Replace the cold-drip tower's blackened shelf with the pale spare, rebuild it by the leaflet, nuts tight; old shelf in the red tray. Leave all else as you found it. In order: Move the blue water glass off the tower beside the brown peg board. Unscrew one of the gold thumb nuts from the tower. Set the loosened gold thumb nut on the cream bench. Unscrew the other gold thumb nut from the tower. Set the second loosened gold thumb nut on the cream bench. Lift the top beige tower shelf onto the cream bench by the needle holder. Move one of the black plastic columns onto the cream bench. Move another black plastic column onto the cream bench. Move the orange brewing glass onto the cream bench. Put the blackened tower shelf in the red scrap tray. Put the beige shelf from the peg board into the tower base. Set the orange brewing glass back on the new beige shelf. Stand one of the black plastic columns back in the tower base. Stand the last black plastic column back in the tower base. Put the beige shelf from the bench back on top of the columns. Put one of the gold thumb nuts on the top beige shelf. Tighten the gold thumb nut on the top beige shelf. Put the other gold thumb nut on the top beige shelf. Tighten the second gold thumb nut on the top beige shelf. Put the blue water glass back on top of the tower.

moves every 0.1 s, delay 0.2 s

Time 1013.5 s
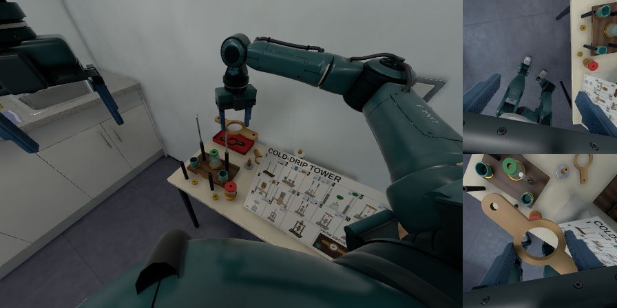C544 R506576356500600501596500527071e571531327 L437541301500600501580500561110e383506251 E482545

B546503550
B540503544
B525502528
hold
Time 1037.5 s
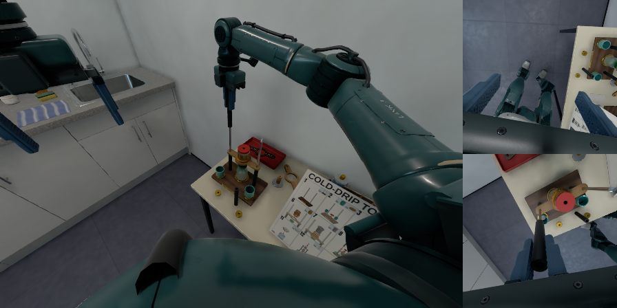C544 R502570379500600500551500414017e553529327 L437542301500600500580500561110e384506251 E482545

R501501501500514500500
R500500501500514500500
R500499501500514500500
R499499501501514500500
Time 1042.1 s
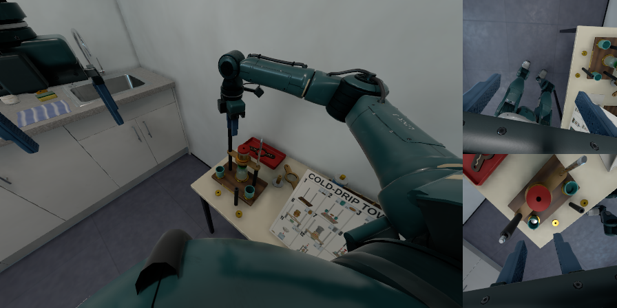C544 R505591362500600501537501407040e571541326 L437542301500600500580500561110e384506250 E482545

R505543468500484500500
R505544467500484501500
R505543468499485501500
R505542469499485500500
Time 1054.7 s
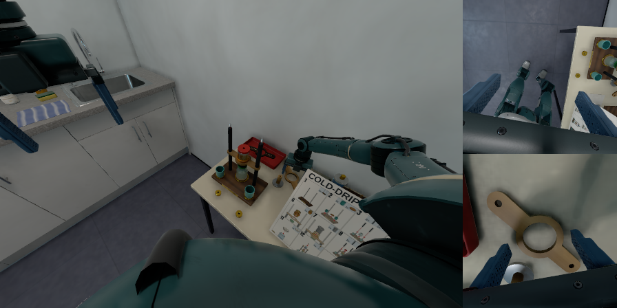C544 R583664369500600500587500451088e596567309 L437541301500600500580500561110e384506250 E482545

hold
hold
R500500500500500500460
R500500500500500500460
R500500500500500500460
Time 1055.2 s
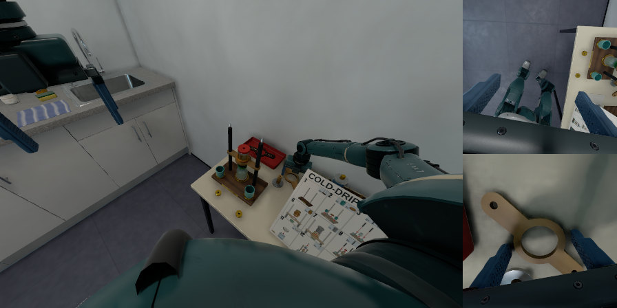C544 R583665369500600500587500451088e595568309 L437541301500600500580500561110e384506250 E482545

R500500500500500500460
R500500500500500500490
R500500500500500500490
R500500500500500500490
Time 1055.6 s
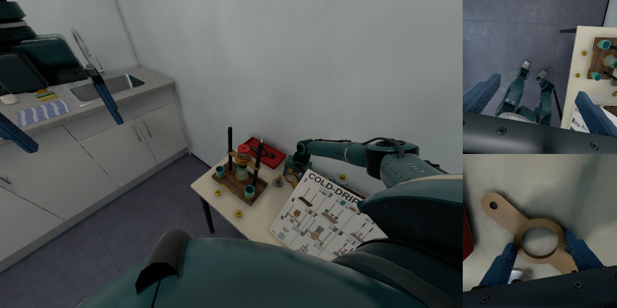C544 R583665369500600500587500451071e595568309 L437541301500600500580500561110e384506250 E482545

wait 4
R500489501
R499476501
R496464500500499500500e516477498
R491457498500497500500e517474497
R485454497499493500500
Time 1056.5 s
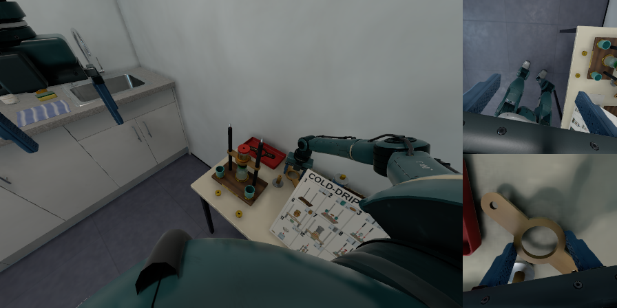C544 R582656369500600501587501451071e600562308 L437541301500600500580500561110e384506250 E482545

R479453496499490500500
R477452496500490500500
R476451496500490500500
R475450495500490500500
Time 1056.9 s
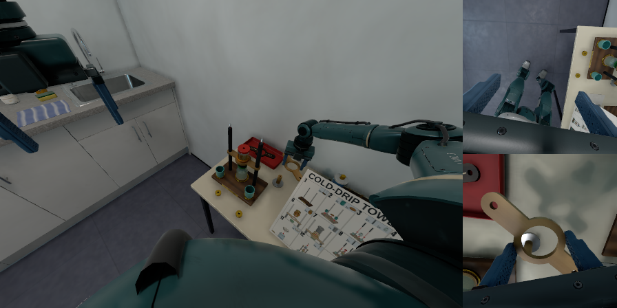C544 R574636368500600501593501463071e605553306 L437541301500600500580500561110e384506250 E482545

R475450495499490500500
R475450495499490500500e499483503
R475451496500489500500e495483507
R475451496500489499500
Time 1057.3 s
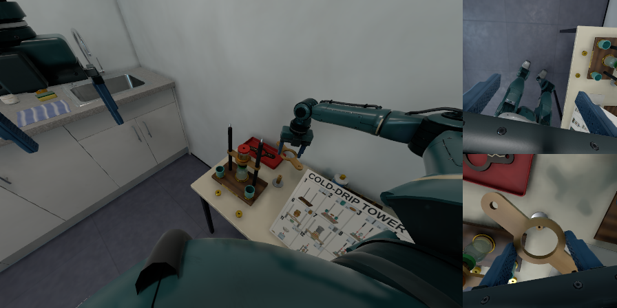C544 R563615366500600500597501477071e606546306 L437542301500600500580500561110e384506250 E482545

R474451495500490500500
R472451495500488500500
R470454494499486500500
R464460493499487500500
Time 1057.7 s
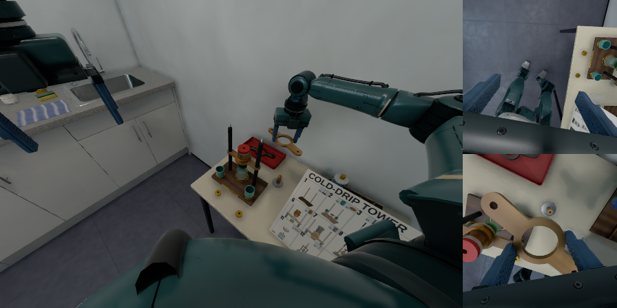C544 R552593364500600501600500493071e603540310 L437541301500600500580500561110e384506250 E482545

R458468492500489500500e475486517
R451478491500491500500e471489518
R447486489500492500500e466492519
R446493489500491500500e465494517
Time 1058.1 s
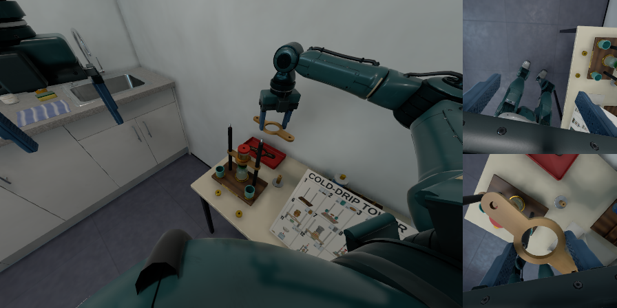C544 R534579360500600500599500511071e593535317 L437541301500600500580500561110e384506250 E482545

R447495490500490501500
R454497491500492501500
R464498493500494501500
R479499496500496501500
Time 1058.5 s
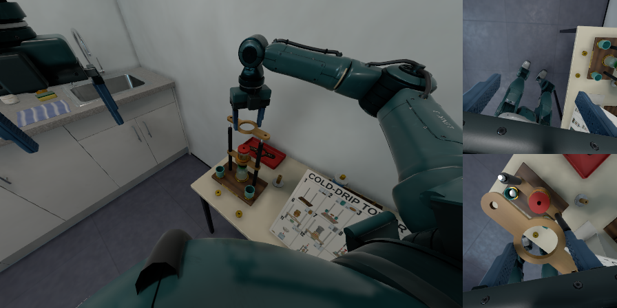C544 R512577356500600500597500524071e578533324 L437542301500600500580500561110e385506250 E482545

hold
hold
hold
R508505508
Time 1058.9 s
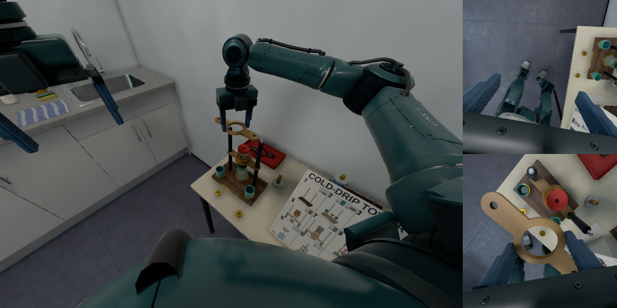C544 R507576356499600500596501527071e574533325 L437541301500600500580500561110e384506250 E482545

R515510516
R518512521
R517512520
R515513516
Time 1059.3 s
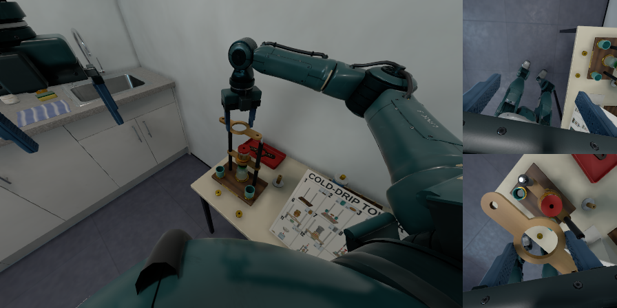C544 R512580361499600500596501527071e576535324 L437541301500600500580500561110e384506250 E482545

R511513512
R506510507
R502505503
R500501500
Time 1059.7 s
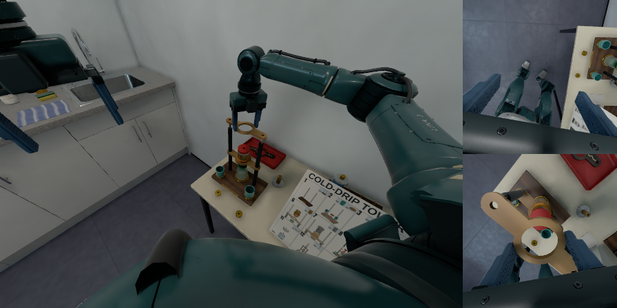C544 R517585366499600500596501527071e578537324 L437541301500600500580500561110e384506250 E482545

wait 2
R500500500
hold
R500503500
R499506500
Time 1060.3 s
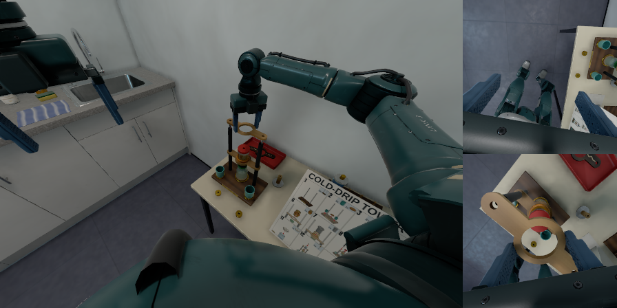C544 R517585366499600500596501527071e578537324 L437541301500600500580500561110e384506250 E482545

R499507500
R500506500e500499500
R500504500
hold
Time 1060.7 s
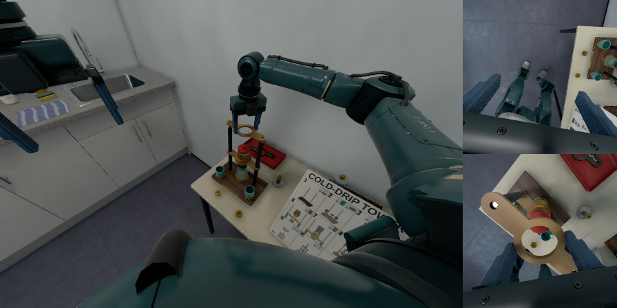C544 R517588366499600500596501527071e578538324 L437542301500600500580500561110e384506250 E482545

hold
R500500500
hold
R500503500
R500506500
R500508500
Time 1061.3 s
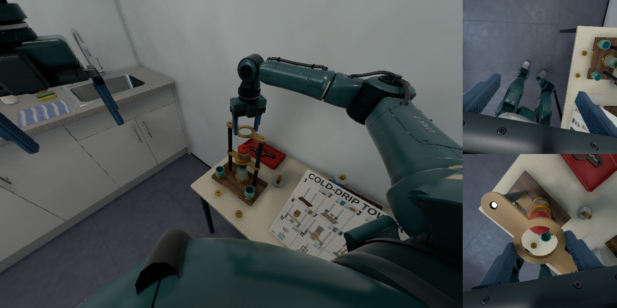C544 R517589366499600500596501527071e578538324 L437542301500600500580500561110e384506250 E482545

R500507500
R500504500
hold
hold
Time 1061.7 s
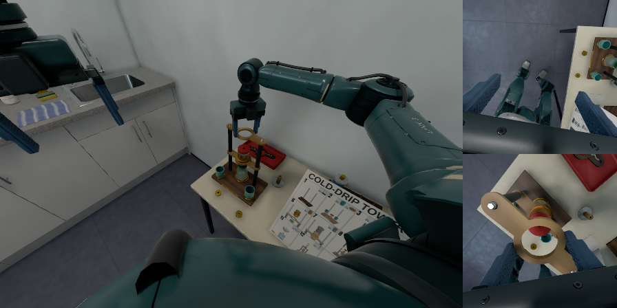C544 R517592366499600500596501527071e578540324 L437542301500600500580500561110e384506250 E482545

R500502500
R500504500
R500504500
hold
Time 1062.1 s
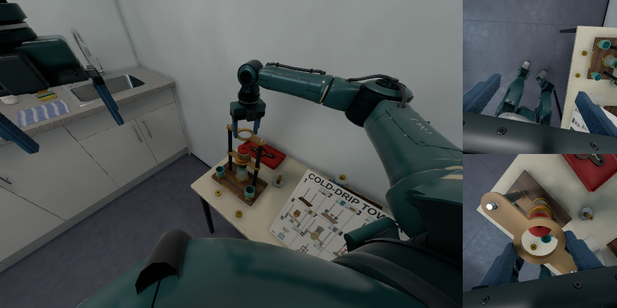C544 R517593366499600500596501527071e578540324 L437542301500600500580500561110e384506250 E482545

hold
R500501500500500500510
hold
hold
hold
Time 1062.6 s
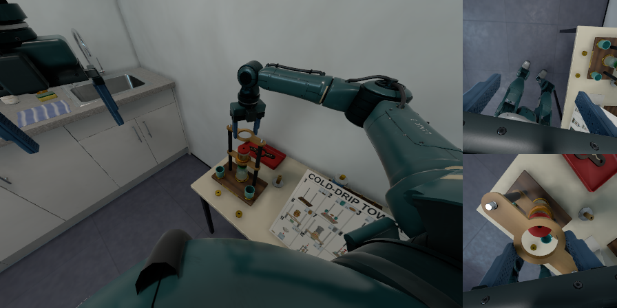C544 R516593366499600500596501527080e578540324 L437542301500600500580500561110e384506250 E482545

hold
R500489500
R498478499500501500500
R488476492500504500500
R476483483500508499500
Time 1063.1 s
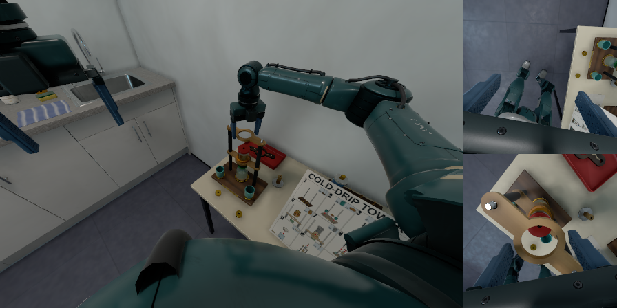C544 R517590366499600500596501527081e578538324 L437542301500600500580500561110e384506250 E482545

R465492476500512499500e480493505
R459501472500514500500e477495505
R462514473500514500500e476503505
R467525476499515500500
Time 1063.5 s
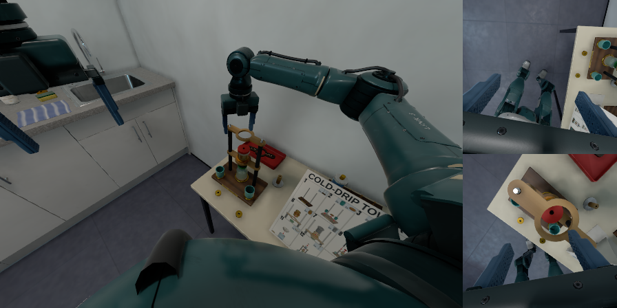C544 R505584359500600501599500513081e570535326 L437542301500600500580500561110e384506250 E482545

R478533484499517500500
R489535492500518500500
R494542495500517501500
R495549496500516501500
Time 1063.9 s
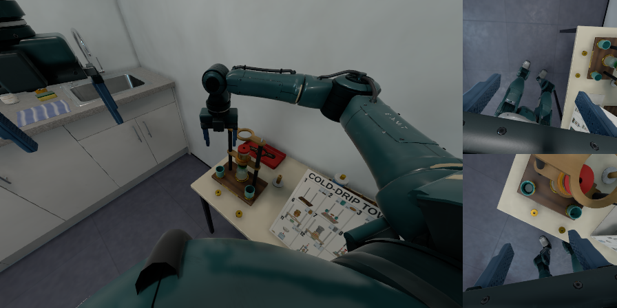C544 R493594351501600500599499489081e563541327 L437541301500600500580500561110e385506250 E482545

R495553497500516500500
R495553497500516500500e492525497
R495553497500516501500e492525496
R495553497500516501500e490525495
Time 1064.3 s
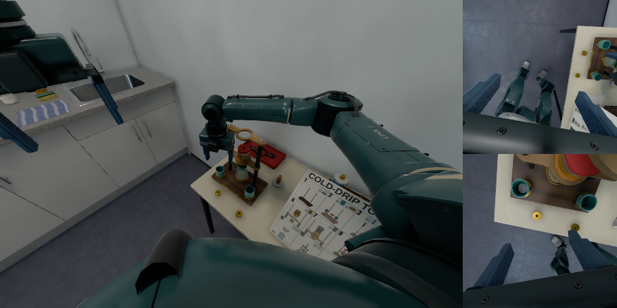C544 R491616349501600500594499465081e560552326 L437541301500600500580500561110e384506250 E482545

R495554496500515500500e488526494
R495551496500515500500
R496543497500513500500
R497534498501510501500
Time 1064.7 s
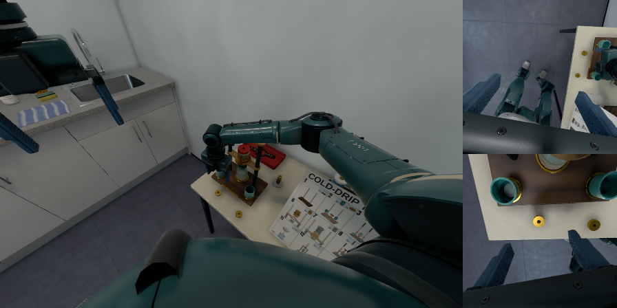C544 R489639348501600499583499445081e554563324 L437541301500600500580500561110e384506250 E482545

R499519499501506501500
hold
R500499500500500500500
hold
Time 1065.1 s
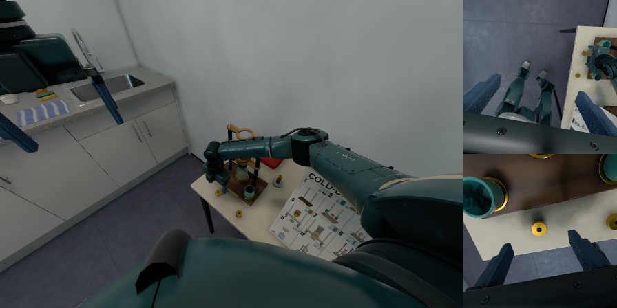C544 R488651347500600500575500434081e552569322 L437541301500600500580500561110e384506250 E482545

R500502500500500500463
R499512500
R499524500
R500529500
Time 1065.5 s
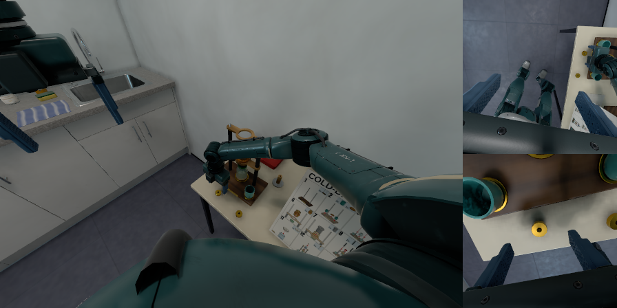C544 R488652347500600500575500434073e551570321 L437541301500600500580500561110e384506250 E482545

R500526501
R500521501e491507495
R500515499
R500507500
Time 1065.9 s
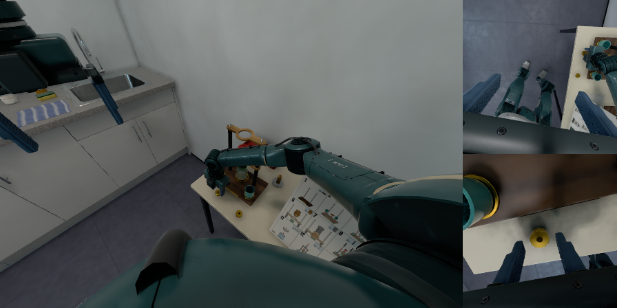C544 R488663347500600500575500434044e547575318 L437541301500600500580500561110e384506250 E482545

hold
hold
hold
R500500500500500500460
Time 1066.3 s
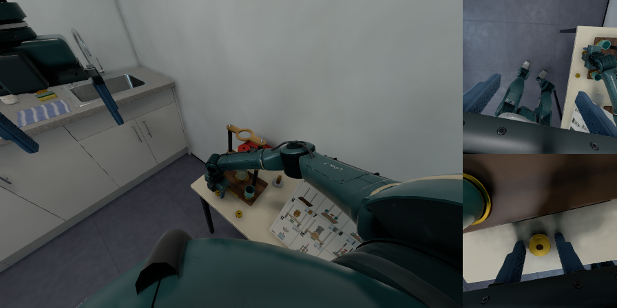C544 R488666347500600500575500434044e546576318 L437542301500600500580500561110e384506250 E482545

R500500500500500500460
R500500500500500500460
R500500500500500500466
hold
hold
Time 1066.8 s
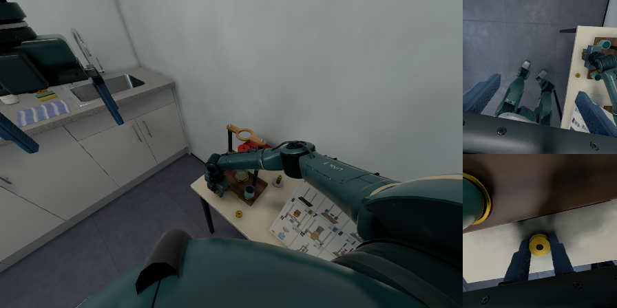C544 R488666347500600500575500434027e546576318 L437542301500600500580500561110e384506250 E482545

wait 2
R500489500
R500476501
R500465503500499500500
R501462504500496500500
R501472503500490500500
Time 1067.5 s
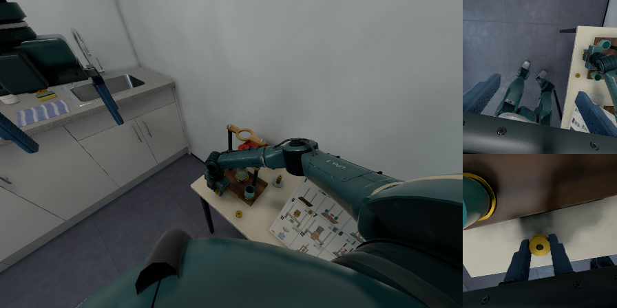C544 R488659347500600500576500434027e550572320 L437542301500600500580500561110e384506250 E482545

R501487502499484499500
R501492502500481499500
R500489503500480500500e501490504
R501486504500480500500e502488504
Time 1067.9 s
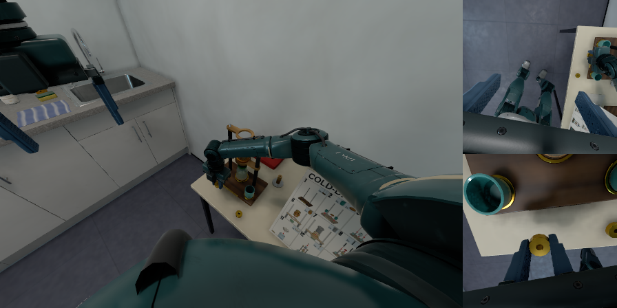C544 R488649348500600500586500449027e552568322 L437542301500600500580500561110e384506250 E482545

R501485504500481500500e502489504
R500484504500481500500
R501484504500481500500
R501483504500481500500
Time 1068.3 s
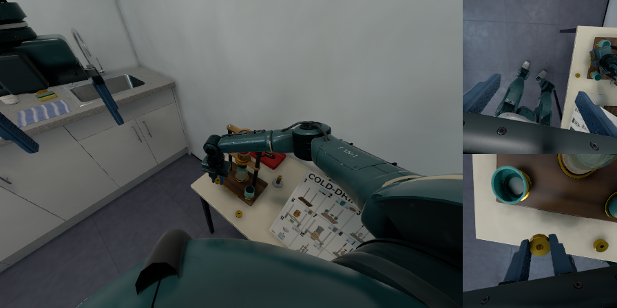C544 R488643350500600500597500476027e553563324 L437542301500600500580500561110e384506250 E482545

R501484504500481500500
R500484504500481500500
R501484504500481500500
R501484504500480500500
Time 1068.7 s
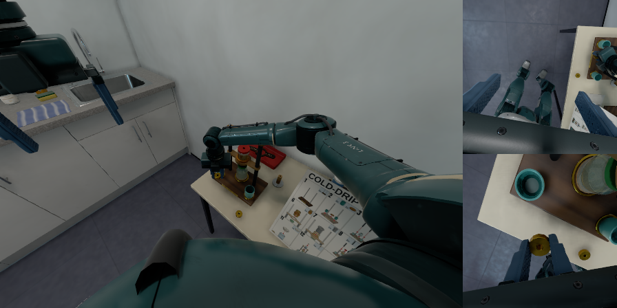C544 R488636352500600500600500505027e554559325 L437541301500600500580500561110e384506250 E482545

R501483504500480500500
R501484504500481500500
R500484505500481500500e501488502
R501484504500481500500
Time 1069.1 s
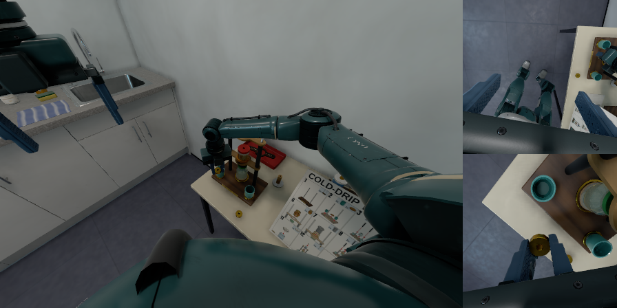C544 R489629353500600500594500533027e555556326 L437541301500600500580500561110e384506250 E482545

R501484504500481500500
R501484504500481500500
R500483504500480500500
R500483504500480500500
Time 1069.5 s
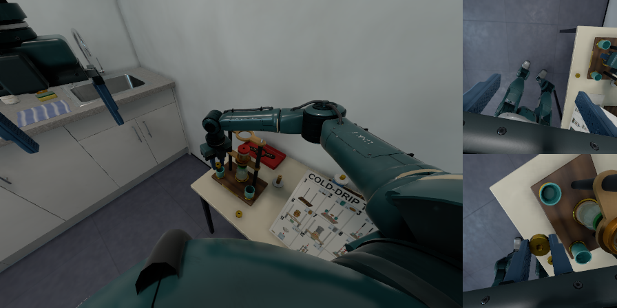C544 R489623355500600500581500559027e556552327 L437542301500600500580500561110e384506250 E482545

R501484504500481500500
R501484504500481500500
R501484504500481500500
R500487504500481500500e499491501
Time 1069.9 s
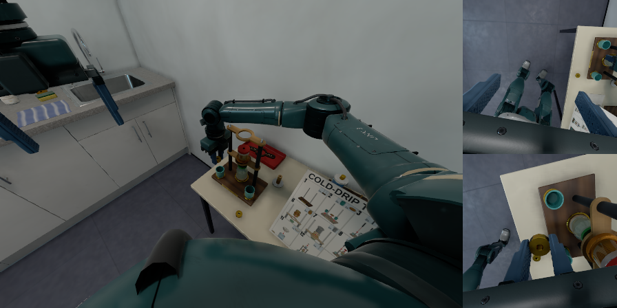C544 R489616357500600500560500580027e556548327 L437542301500600500580500561110e384506250 E482545

R500489503500481500500e499491501
R500490503501480500500
R501491502500480500500
R501491503500480500500
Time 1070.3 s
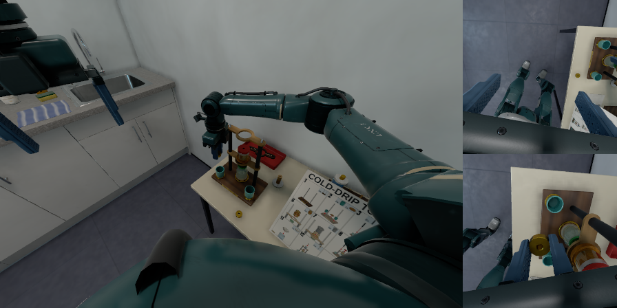C544 R489610358499600500535500594027e556545327 L437542301500600500580500561110e384506250 E482545

R501491503500481500500
R501491503500481500500
R502492503500481500500
R502492504500481500500
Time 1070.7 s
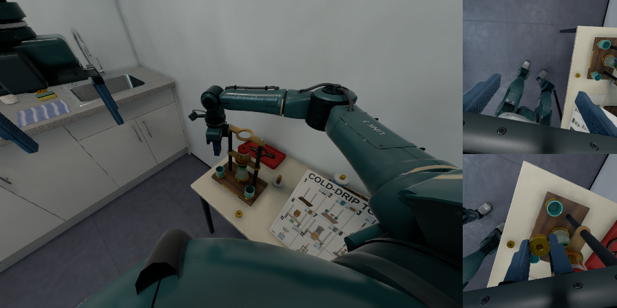C544 R490606359499600500506500600027e557544327 L437542301500600500580500561110e384506250 E482545

R502490504500481500500
R502486506500481500500
R504482508501480500500e500488501
R505480510501481500500
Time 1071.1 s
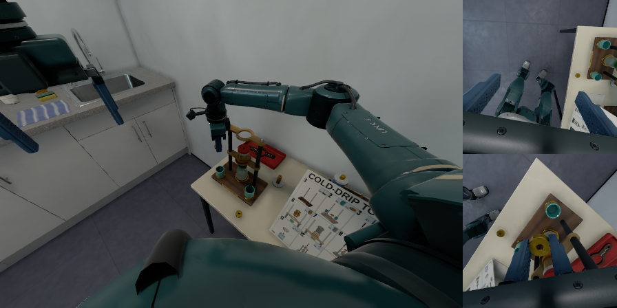C544 R491602361500600499477500597027e557542327 L437542301500600500580500561110e384506250 E482545

R506481511500481500500
R507481512500481500500
R507482512500481500500
R508482512500480500500
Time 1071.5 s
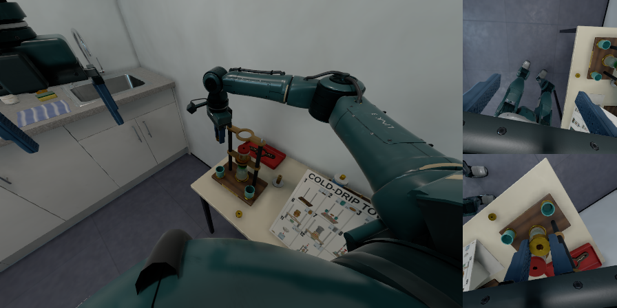C544 R493594365499600500450500587027e557538328 L437542301500600500580500561110e384506250 E482545

R508484513500480500500
R509485514500481500500
R509486513500482500500
R506491508500488500500
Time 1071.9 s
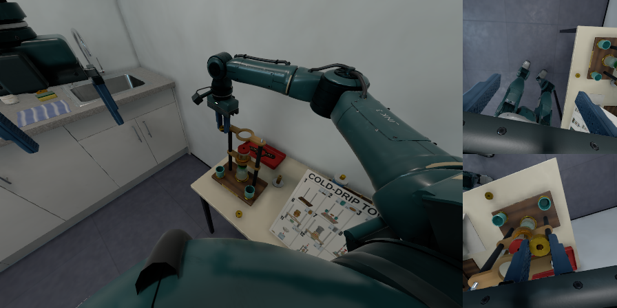C544 R497586371499600500427500569027e557535327 L437542301500600500580500561110e384506250 E482545

R502497503
hold
hold
R503496504500492500500
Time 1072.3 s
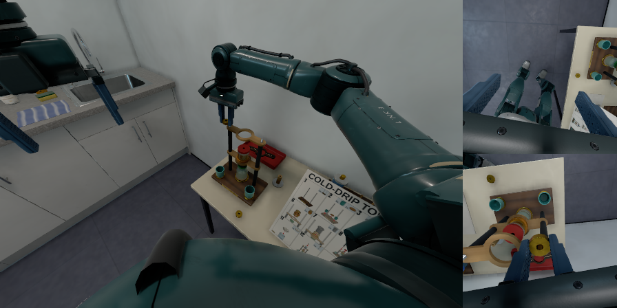C544 R499583374499600499418500558027e557534327 L437542301500600500580500561110e384506250 E482545

R506492509500485500500
R507490509500484500500
R505493507500487500500e499493499
R503496504501493500500
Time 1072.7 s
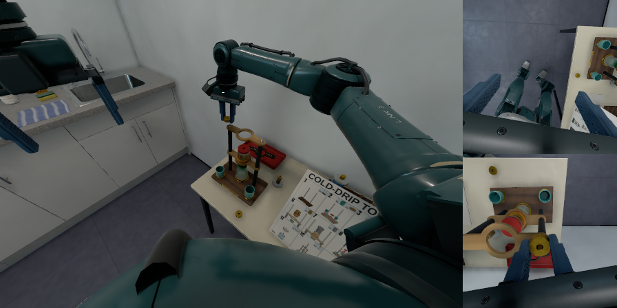C544 R501581376499600499410500544027e556533327 L437542301500600500580500561110e384506250 E482545

hold
R500500500
hold
R500502500
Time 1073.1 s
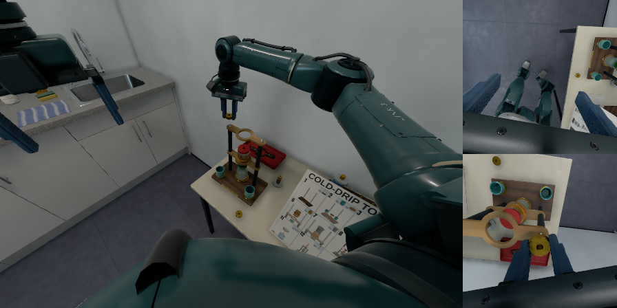C544 R501580377499600500407500538027e556532327 L437541301500600500580500561110e384506250 E482545

R502511504500499500500
R503519508
R502519506
R501513502
R501509500
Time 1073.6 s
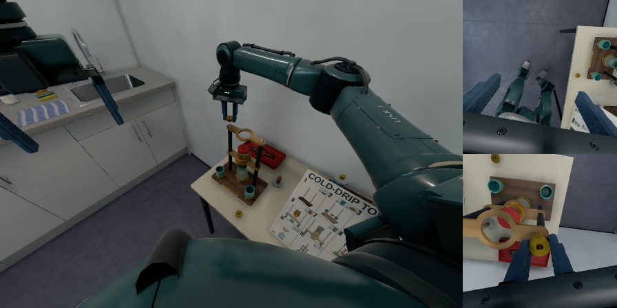C544 R502585379499600500407500537027e555535327 L437541301500600500580500561110e384506250 E482545

R500508500
hold
R500502500
hold
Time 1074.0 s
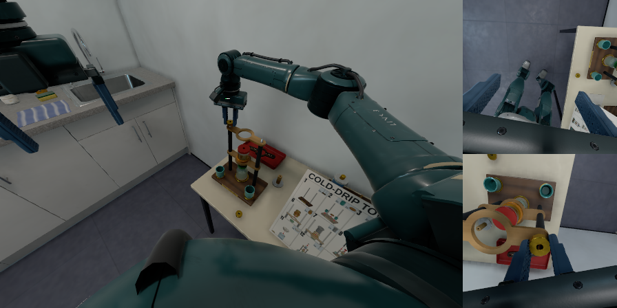C544 R502589380500600500407500537027e556536328 L437541301500600500580500561110e384506250 E482545

hold
R500502500499504500500
R500502500499511500500
R500502500499529500500
R500502500499547500500e500500500
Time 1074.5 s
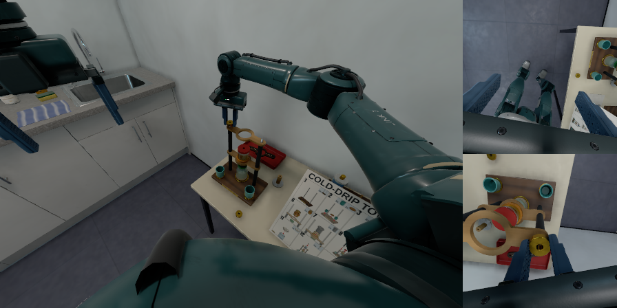C544 R502589380500600500409500541027e555537328 L437542301500600500580500561110e384506251 E482545

R500502500499556500500
R500502500499557500500
R500502500499556500500e498499501
R500502500499556500500
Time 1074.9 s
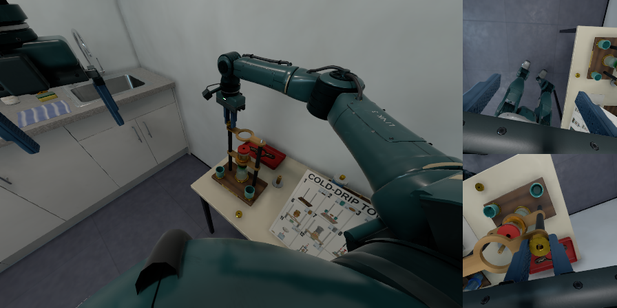C544 R502590380499600500455500589027e556537328 L437542301500600501580500561110e384507251 E482545

R500502500499557500500
R500502500499557500500e500500500
R500502501499557500500
R500502501499557500500
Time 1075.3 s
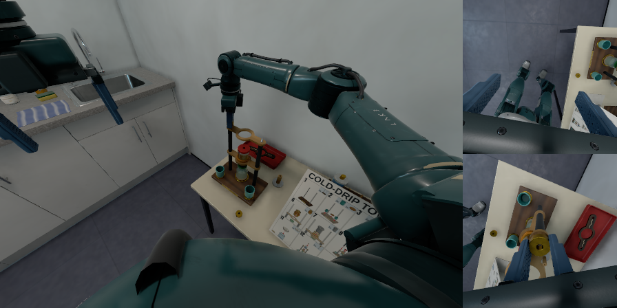C544 R502589379499600500535500594027e556536328 L437541301500600500580500561110e384506251 E482545

R500502501499558500500e497499501
R500502501499557500500
R500502501499557500500
R500502501499557500500e499500500
